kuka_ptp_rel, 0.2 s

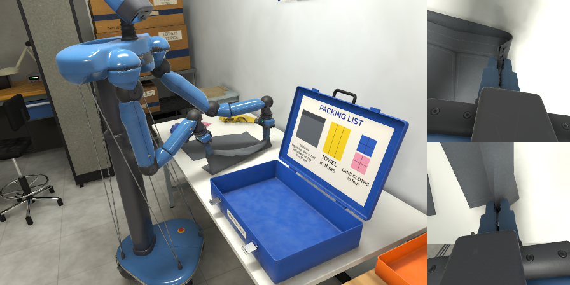R joints -45 -2 129 -2 -110 5, 343 33 129, 23 18 -96, 62 -78 0, 7. L joints 11 40 59 0 -99 28, 651 324 78, 0 0 -100, 62 -78 0, 8. Torso joints 681. Base. Camera 603 -1338 850, -15 89 -43, 99 13 -7

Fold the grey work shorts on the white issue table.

R: PTP_REL {A1 0.26, A2 0.00, A3 -0.06, A4 0.15, A5 0.06, A6 -0.17}
R: GRIP(8.0)
L: PTP_REL {A1 -0.10, A2 0.18, A3 -0.39, A4 -0.06, A5 0.17, A6 0.09}
L: GRIP(7.6)
SET_base({forward -24.1, left 32.0, turn_left -1.59})
